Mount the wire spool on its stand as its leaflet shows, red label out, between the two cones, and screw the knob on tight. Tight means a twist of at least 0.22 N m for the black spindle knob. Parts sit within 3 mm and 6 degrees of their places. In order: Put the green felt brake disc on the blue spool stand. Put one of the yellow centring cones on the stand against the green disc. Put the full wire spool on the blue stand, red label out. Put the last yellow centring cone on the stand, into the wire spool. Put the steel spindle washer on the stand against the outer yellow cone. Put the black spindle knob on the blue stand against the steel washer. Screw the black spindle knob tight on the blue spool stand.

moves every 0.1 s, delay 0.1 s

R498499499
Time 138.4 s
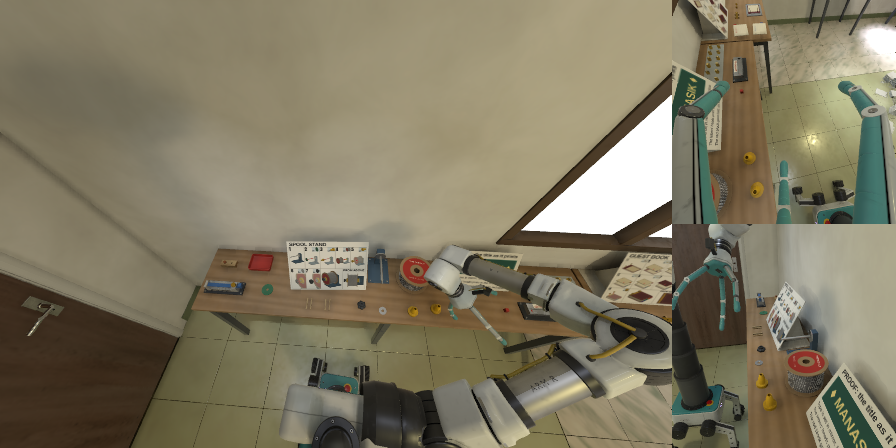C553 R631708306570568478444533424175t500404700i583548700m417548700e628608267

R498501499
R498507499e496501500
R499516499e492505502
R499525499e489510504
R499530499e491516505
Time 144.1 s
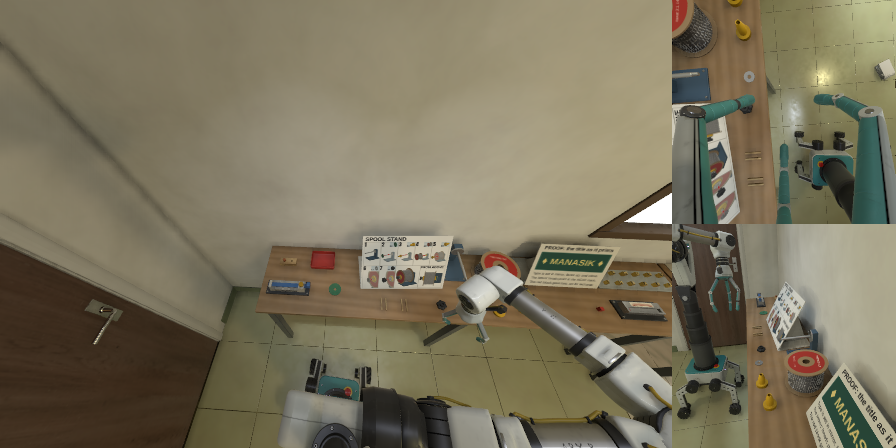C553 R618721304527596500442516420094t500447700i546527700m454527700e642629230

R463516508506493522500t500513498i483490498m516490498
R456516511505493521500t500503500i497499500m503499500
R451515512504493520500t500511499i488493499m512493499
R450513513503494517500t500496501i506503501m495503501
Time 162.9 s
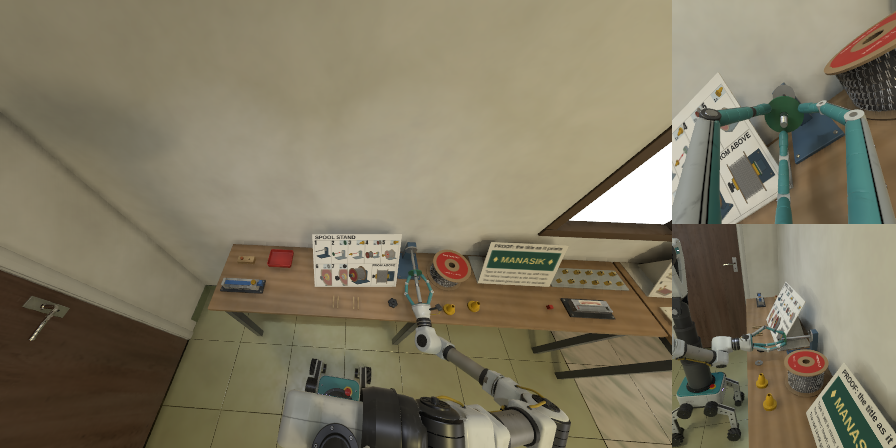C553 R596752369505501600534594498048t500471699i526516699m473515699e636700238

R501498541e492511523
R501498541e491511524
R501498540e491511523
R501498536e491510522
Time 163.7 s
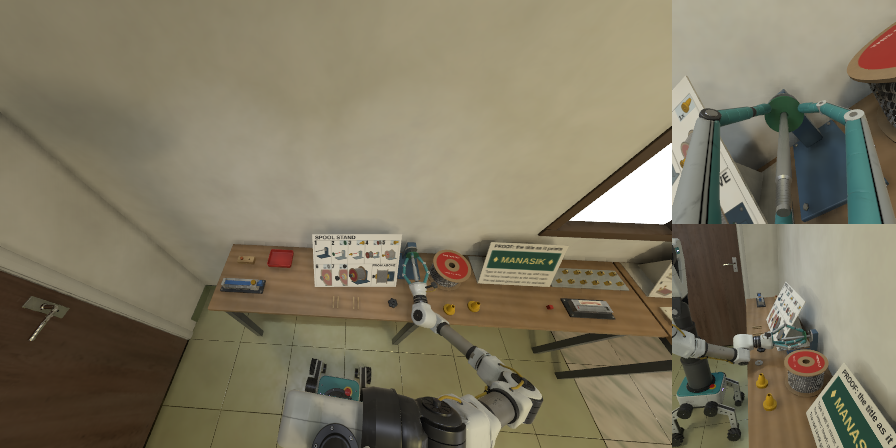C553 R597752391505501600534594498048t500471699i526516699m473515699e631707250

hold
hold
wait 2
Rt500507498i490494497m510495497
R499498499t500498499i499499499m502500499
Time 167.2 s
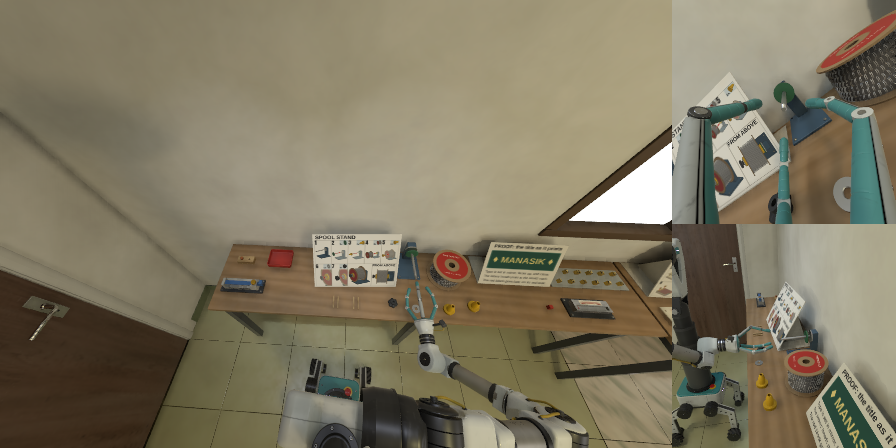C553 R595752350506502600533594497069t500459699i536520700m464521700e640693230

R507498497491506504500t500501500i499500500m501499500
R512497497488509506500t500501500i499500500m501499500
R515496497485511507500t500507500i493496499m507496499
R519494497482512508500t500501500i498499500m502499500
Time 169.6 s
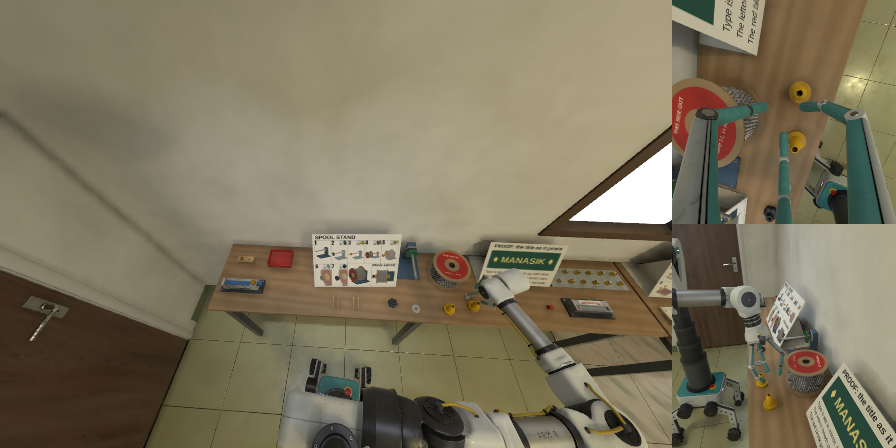C553 R661752340510598514464517408055t500466699i529517700m471517700e645671239

R521514494488503508500
R513513495492502505500
R507511497496501503500
R503507498
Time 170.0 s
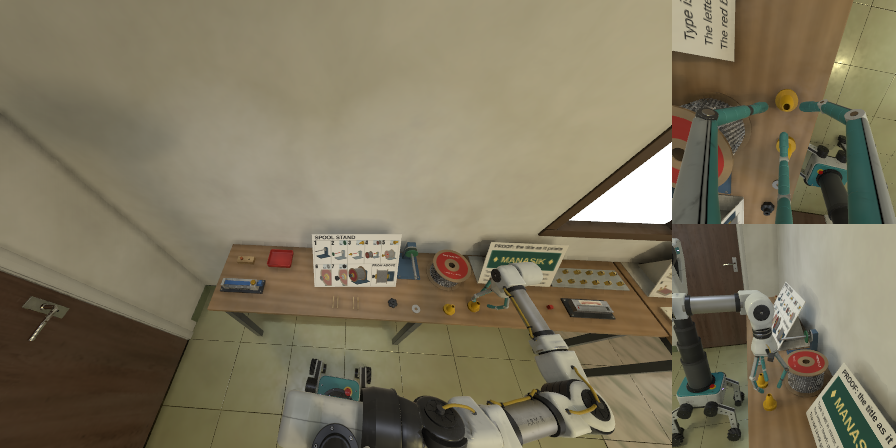C553 R667757337500600501461501408055t500466699i529517700m471517700e643676246

R501502498499500500500
hold
R499499499
hold
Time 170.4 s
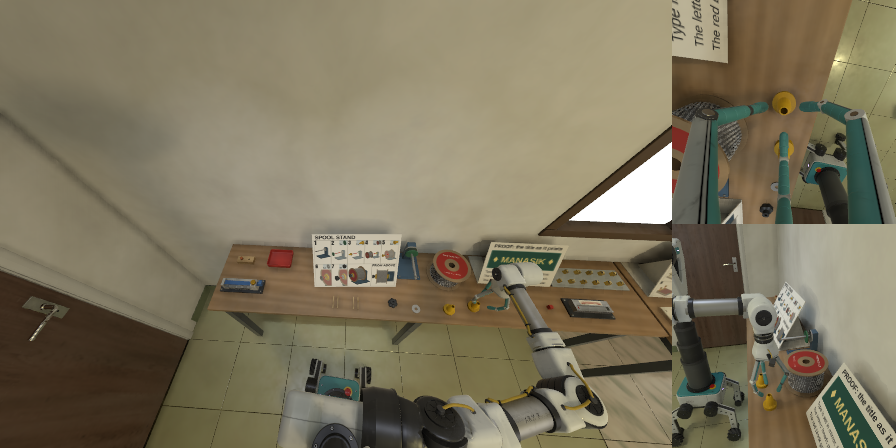C553 R667758337500600500461500408055t500466699i529517700m471517700e643677247

hold
R499502499
R498507500
R498515499
R498522500
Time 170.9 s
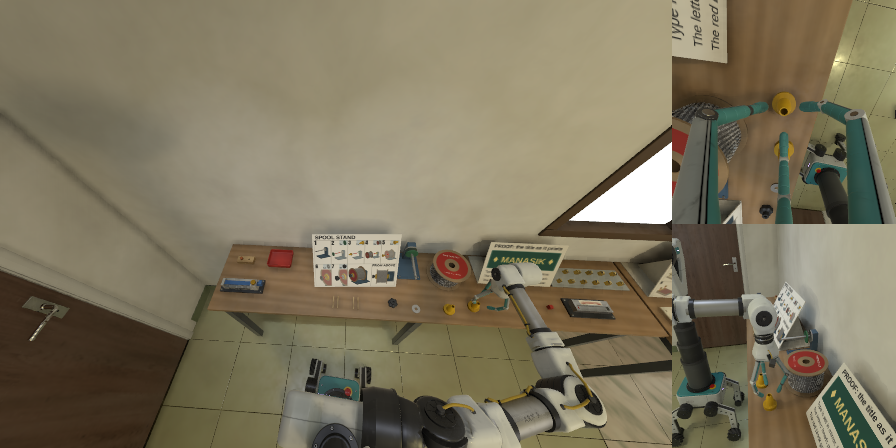C553 R667760337500600500461500408055t500466699i529517700m471517700e643678248

R499527499
R499528499
R499526499
R498522499
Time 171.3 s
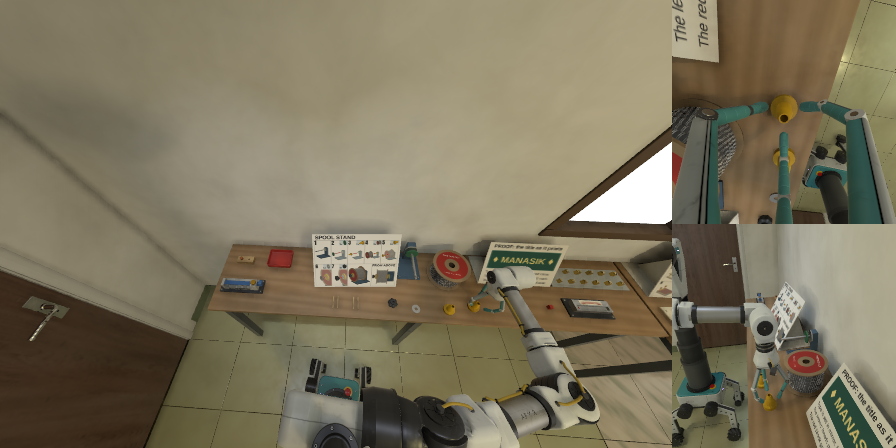C553 R667769337500600500461500408055t500466699i529517700m471517700e642681249

R499515499
R499508499
R499503499
hold
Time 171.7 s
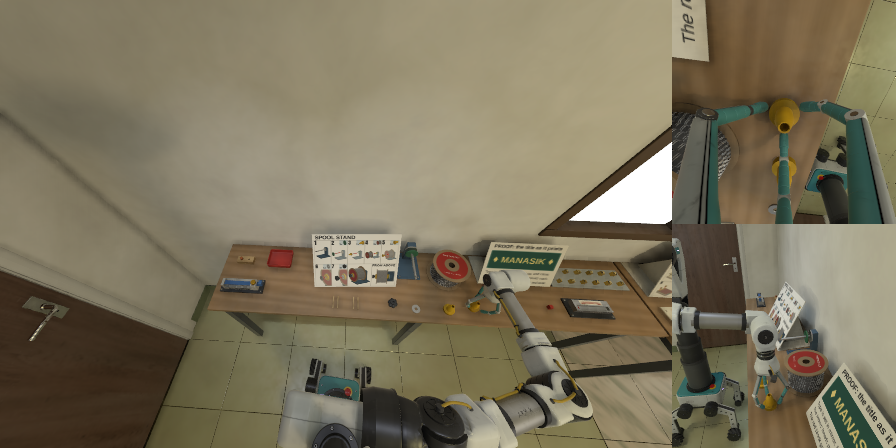C553 R667774337500600500461500408055t500466699i529517700m471517700e641683249

hold
R498499499
hold
hold
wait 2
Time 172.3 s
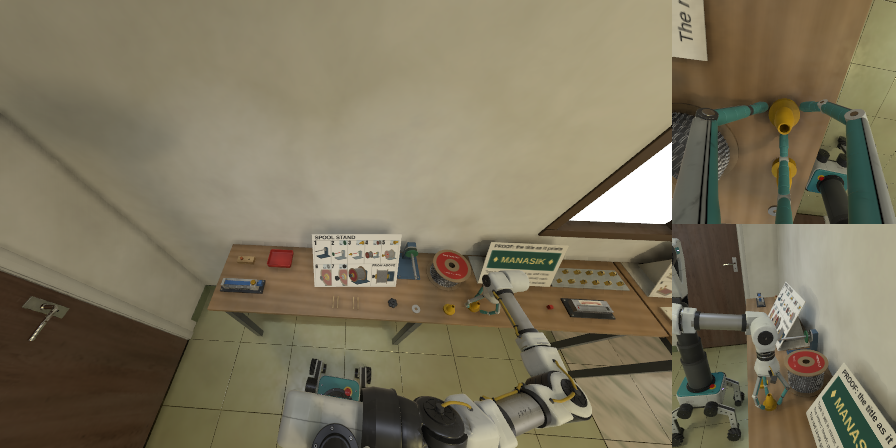C553 R667774337500600500461500408055t500466699i529517700m471517700e641683249

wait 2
Rt500505500i495497500m505497500
Rt500511500i490494500m510494500
Rt500512500i489494500m511494500
Rt500512500i489494500m511494500
Rt500503500i496498499m504498499
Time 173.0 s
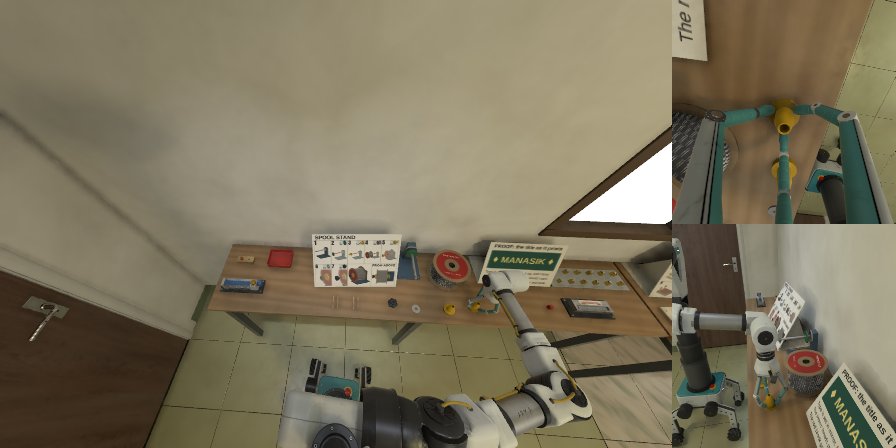C553 R667774337500600500461500408028t500480699i517510700m483510700e641683249

Rt500511496i486491494m515492494
R499498499t500520492i473484488m527484488
Rt500527489i465481483m535480483
Rm534480483
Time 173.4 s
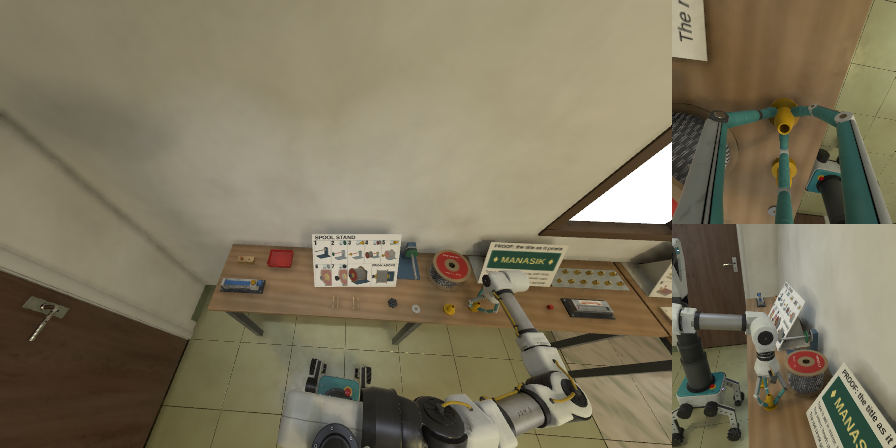C553 R667774337500600500461500408022t500483698i515509699m485509699e641683249

Ri466480483
Rt500524491
hold
hold
R499495499
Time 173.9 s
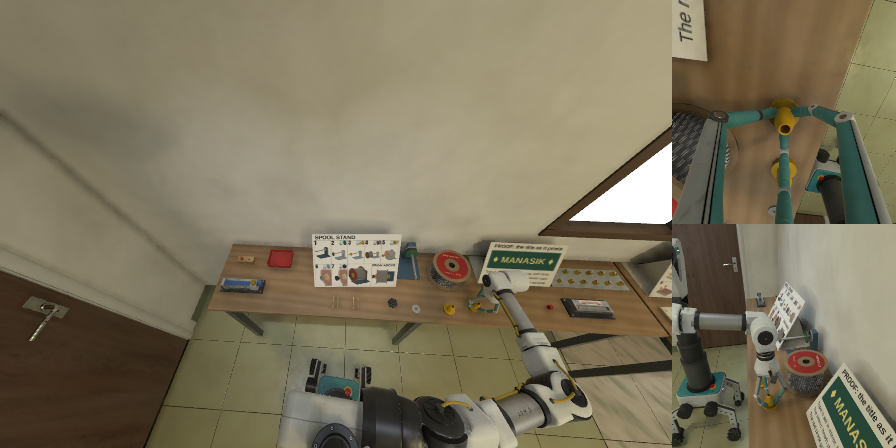C553 R667774337500600500461500408022t500483698i515509699m485509699e641683249

R498492499
R498487499
R498482498501500499500
R497477497503499497500
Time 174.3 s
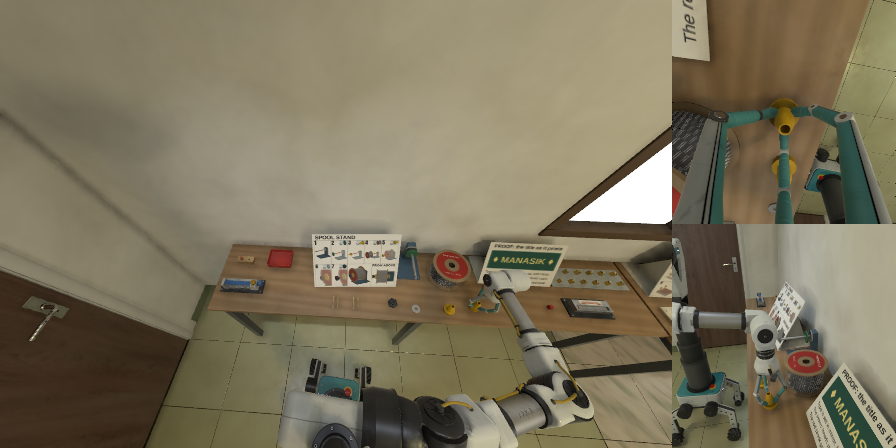C553 R667772337500600500461500408022t500483698i515509699m485509699e642681248

R496474496506498495500
R493473494509497493500
R490473493512497491500
R484475492515496489500
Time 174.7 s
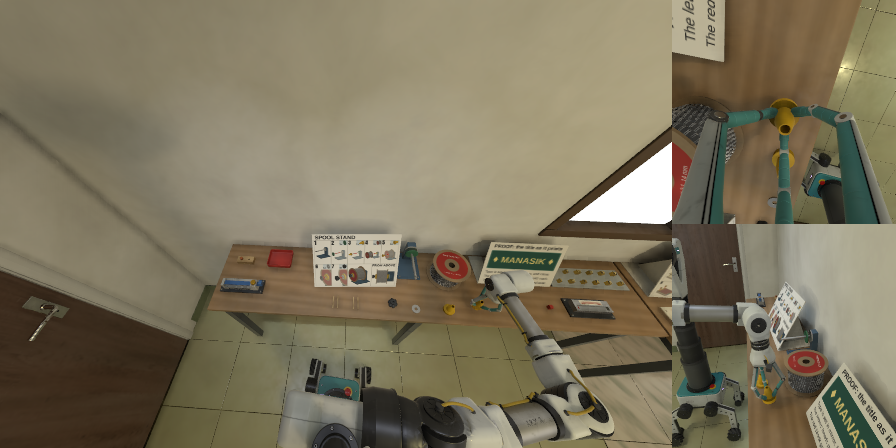C553 R666764336507599509463511408022t500483698i515509699m485509699e644674240

R479477492517494487500
R472479494518493487500
R465481496519492488500
R458483498520492489500
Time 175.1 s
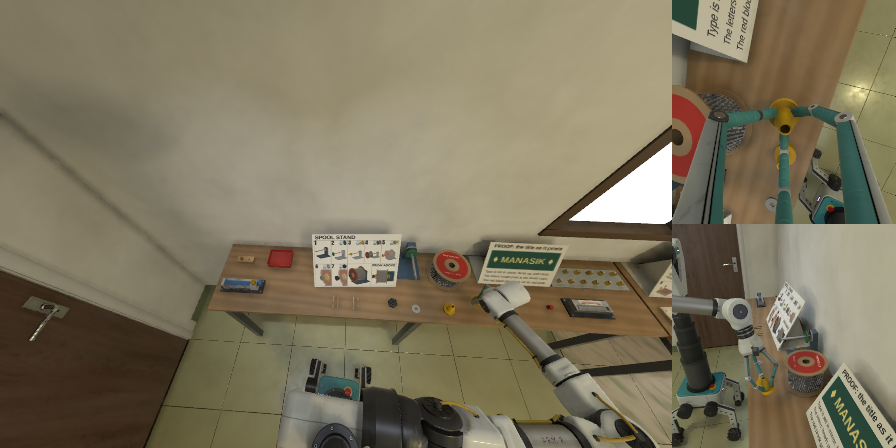C553 R661757336521594528473534410022t500483698i515509699m485509699e646660227

R452485499521491491500
R445488501521490492500
R440490503522489493500
R436494504522489494500
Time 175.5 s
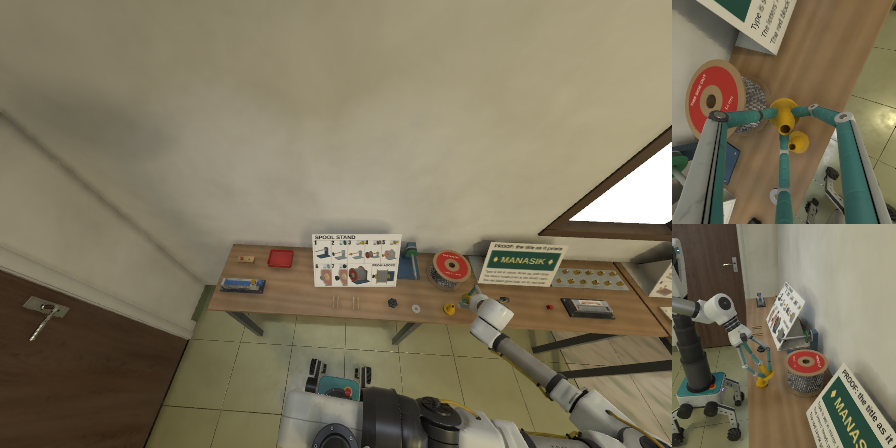C552 R646752338527582551486556418022t500483698i515509699m485509699e645651222

R434496505523489496500
R434499505523490497500
R435501505523490497500
R438503504523490497500
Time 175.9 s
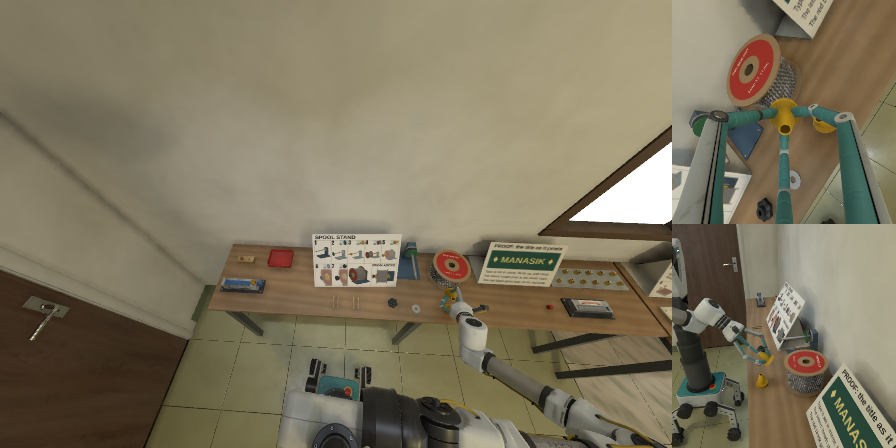C552 R626751341524565572497575433022t500483698i515509699m485509699e646656222

R442505503524490497500
R447506500524490497500
R452507499524491497500t500523492i465481483m534480483
R457508497524491497500
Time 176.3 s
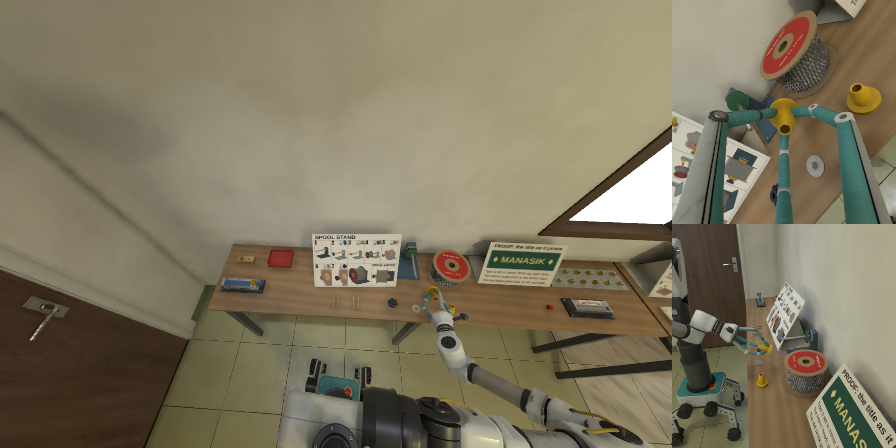C552 R608752343518544588506589455022t500483698i515509699m485509699e645669226

R461509495524491496500
R466509494524491496500
R470510493523492496500e490540511
R476508493520493497500
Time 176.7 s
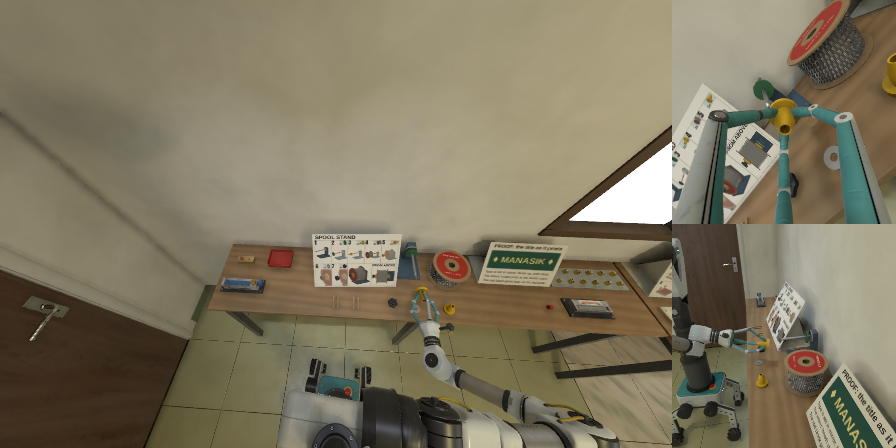C552 R597754342511518598513597480022t500483698i515510699m485509699e643683229

R481507493517494497500
R486505494513496497500
R490504495509497498500
hold
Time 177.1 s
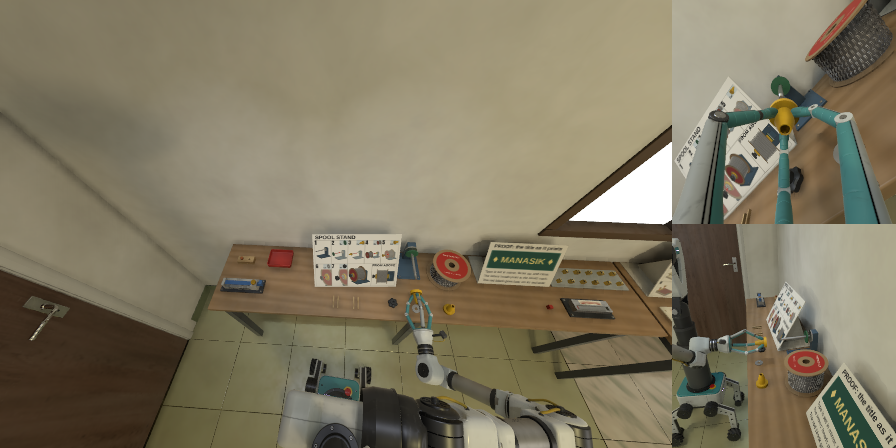C552 R592755340506502600516599497022t500483698i515510699m485509699e640692232

hold
R497499499
hold
hold
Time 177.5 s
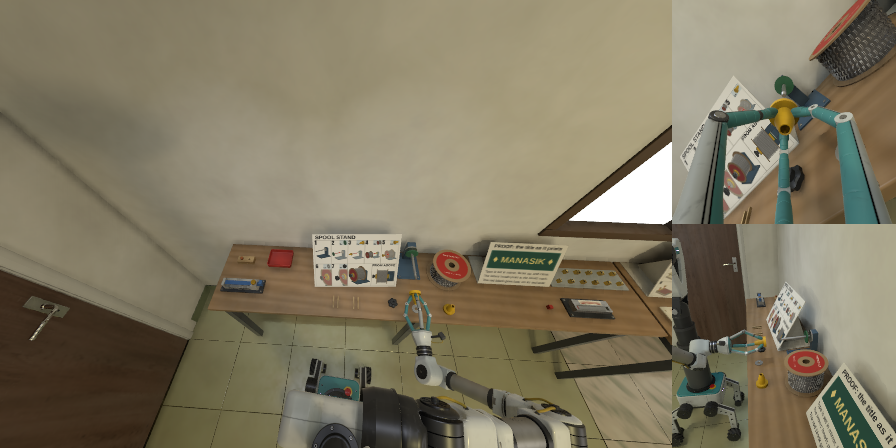C552 R591755340506500600517599499022t500483698i515510699m485509699e640693232

hold
R501497504i466480483m535481483
R503496509
R506493517499500499500
R508491523498500499500
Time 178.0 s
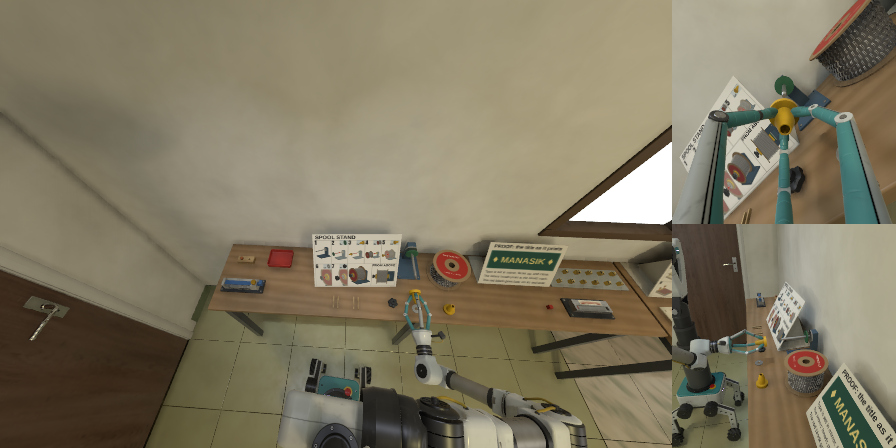C552 R592755342506500600517599499022t500483698i515509699m485509699e640692233

R508490526
R507492526498500500500
R505494523
R502496519
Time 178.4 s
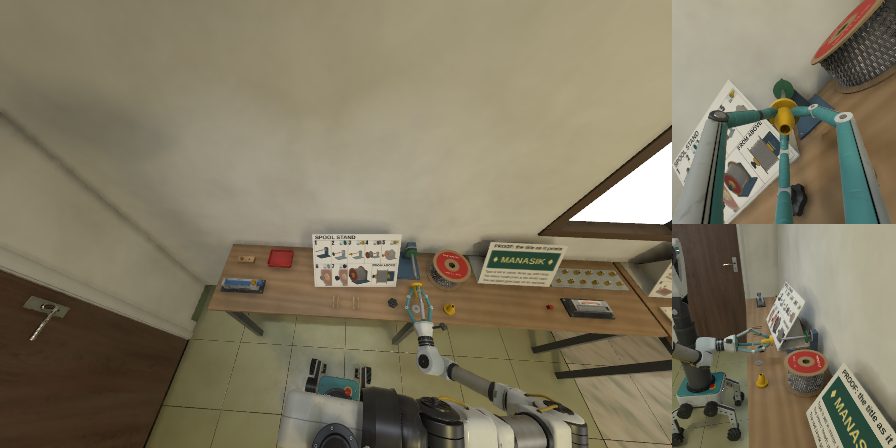C553 R594752350506502600517598497022t500483698i515509699m485509699e640691234

R501497515499500500500
R500498514
R500498515
R500498516
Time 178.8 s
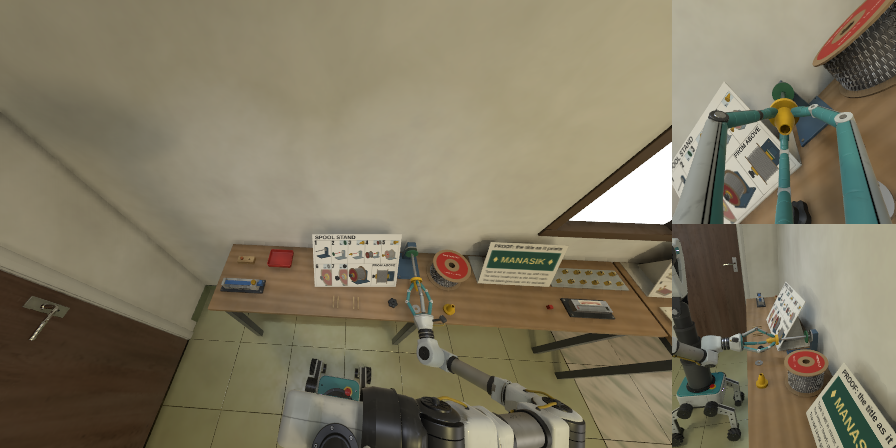C553 R595752356506503600517598496022t500483698i515509699m485509699e640692236

R500499521
R501498526
R500499531
R501498535
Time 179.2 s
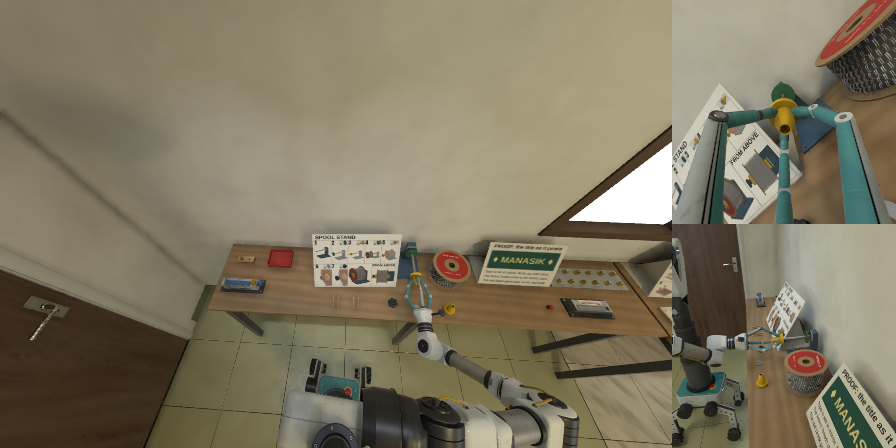C553 R596752363506503600517598496022t500483698i515509699m485509699e638695239

R501498537e494509520
R501498539
R501499539i465480482m535480482
R501498538
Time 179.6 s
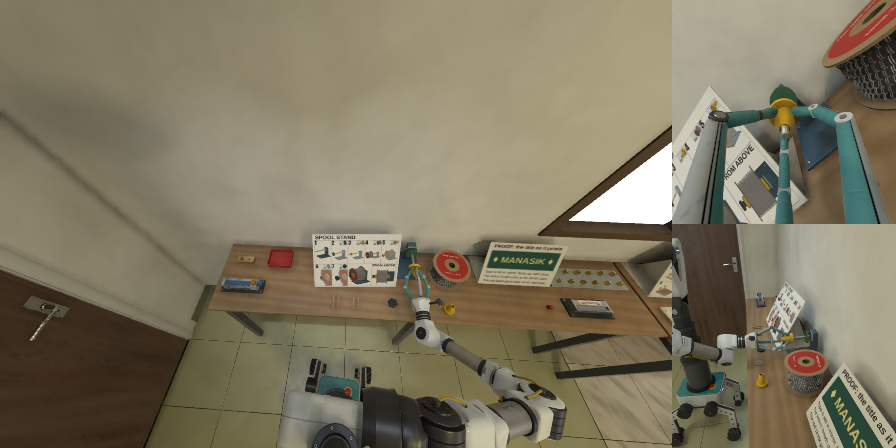C553 R596752375506503600517598496022t500483698i515509699m485509699e636699246

R501498537
R501498536
R501499532
R501498526
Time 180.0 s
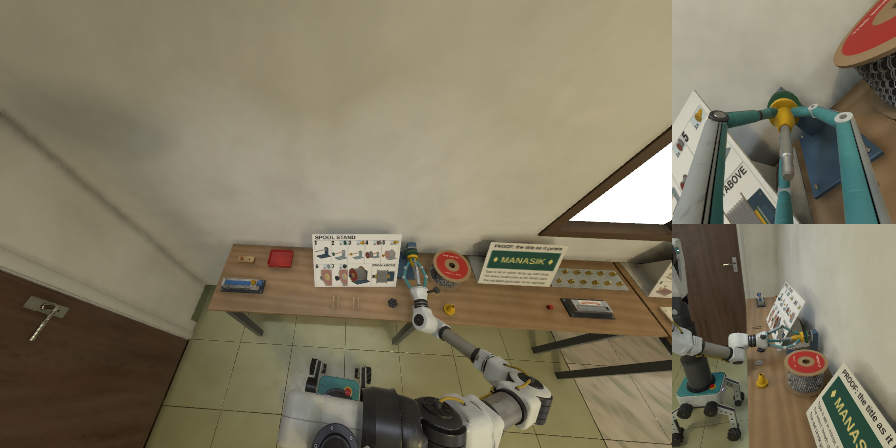C553 R597752387505503600517598496022t500483698i515509699m485509699e633702252

R500498517
R499498510
hold
hold
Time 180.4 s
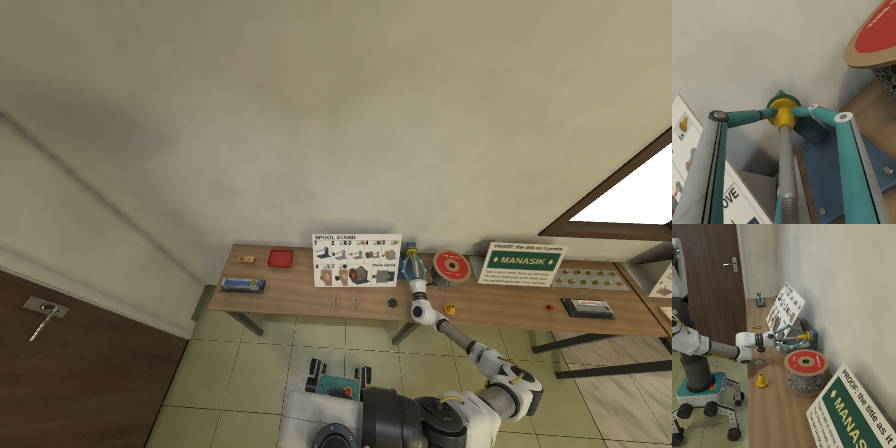C553 R597752393505503600517598496022t500483698i515509698m485509698e632704254

hold
Rt500517494i473485488m527484488
Rt500506498i490495497m509494497
Rt500499500i501500500m499500500
Rt500499500i501501500m499501500
Rt500499500i501501500m499501500
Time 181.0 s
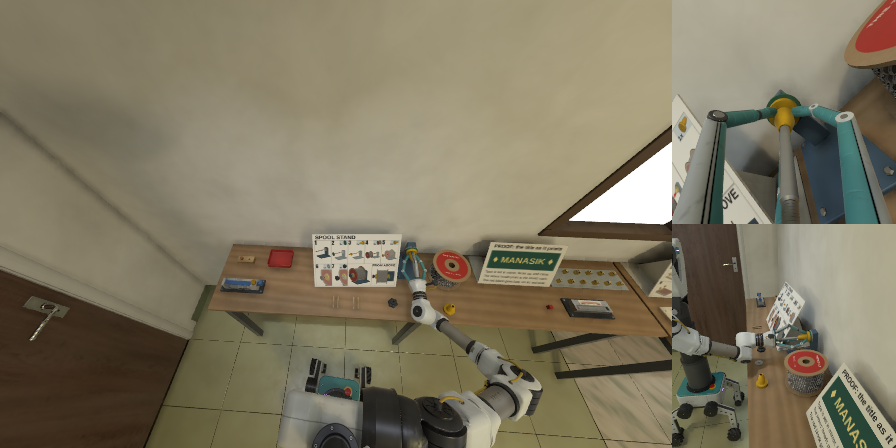C553 R597752393506503600517598496026t500481698i517510699m483510699e632704255

Rt500498500i501501500m499501500
Rt500494500i505503500m494503500
Rt500485502i513507501m487507501
Rt500482502i515508501m485508501
Ri514507501
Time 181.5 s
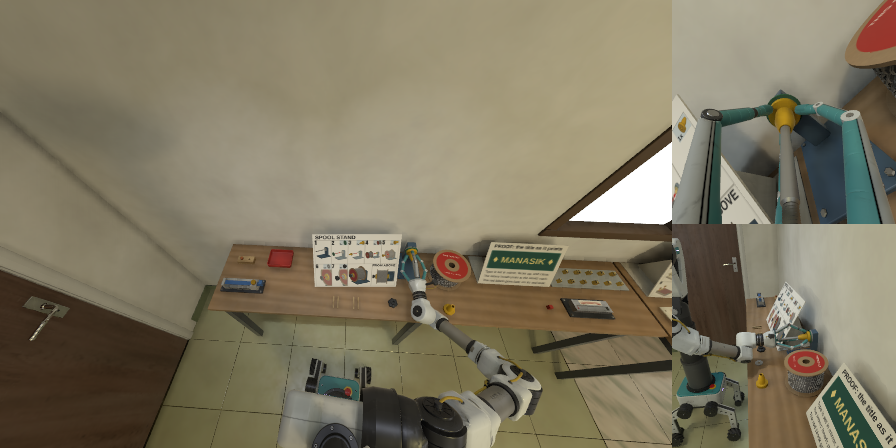C553 R597752393506503600517598496054t500466699i528517699m471517699e632704255

Rt500499500i503501500m498501500
Rt500503500i498499500m502499500
Rt500504500i496498500
hold
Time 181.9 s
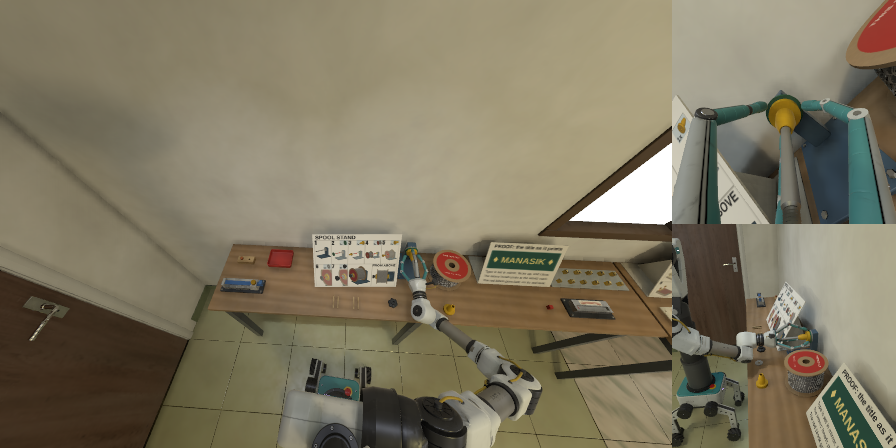C553 R597752393506503600517598496057t500466699i530517699m470517699e632704255

hold
hold
R499498498
R499498496
R499498495
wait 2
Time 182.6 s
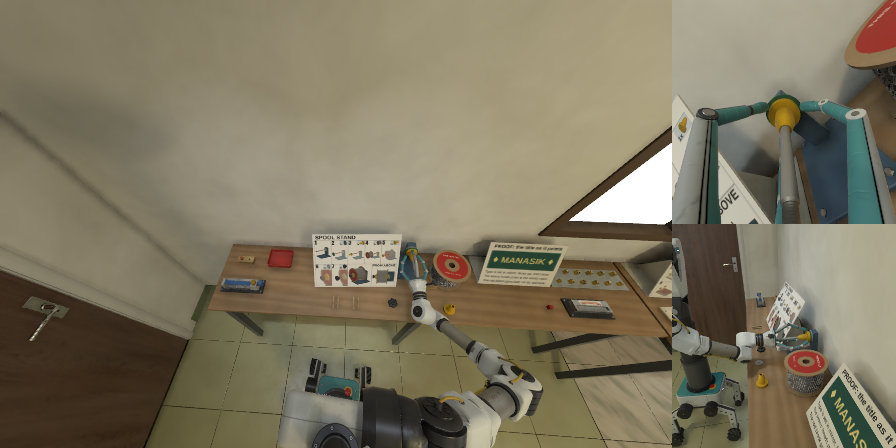C553 R597752392506503600517598496056t500466699i530517699m470517699e632703254

hold
hold
R498499493t500494500i505503500m495503500
R498499487t500488500i509506500m491505500
R496499478501500501500t500489500i509505500m491505500
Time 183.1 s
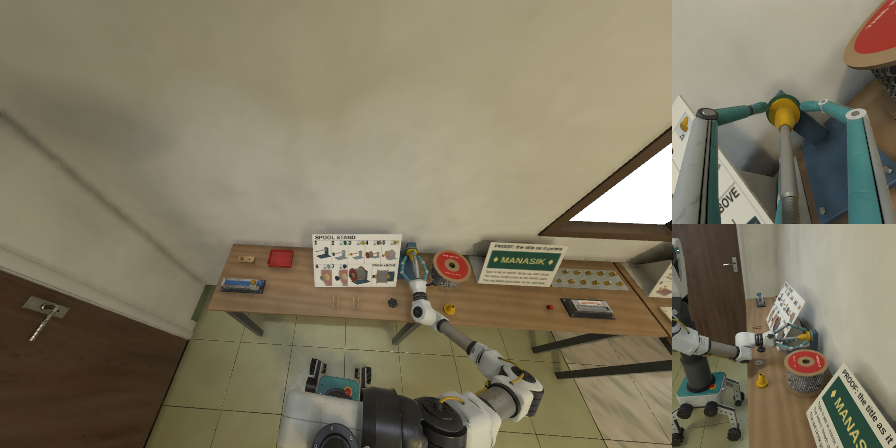C553 R597752391506503600517598496062t500463700i533519699m467519699e633703253

R493499472501500503500
R489499471502500508500
R485499474503500511500i501501500
R482499481504500512500e499503496
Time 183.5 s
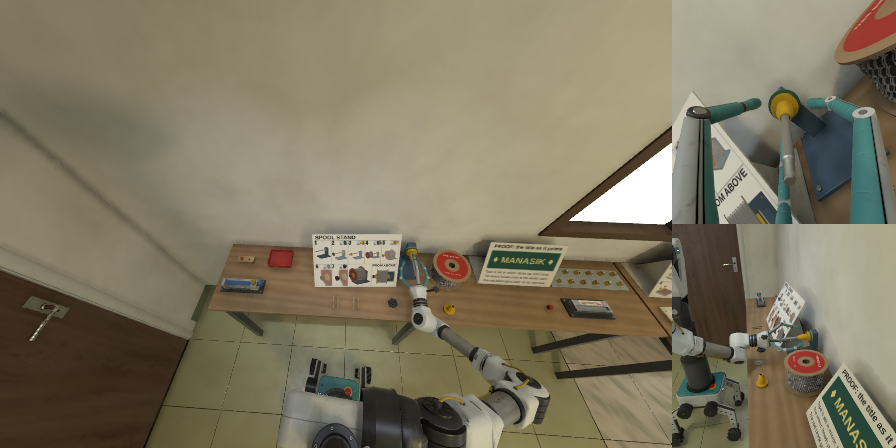C553 R595752383505503600512599497079t500454699i540523699m461523699e634702248

R482499488503500511500
R482499493
R483499497501500504500
R484499498m498500500
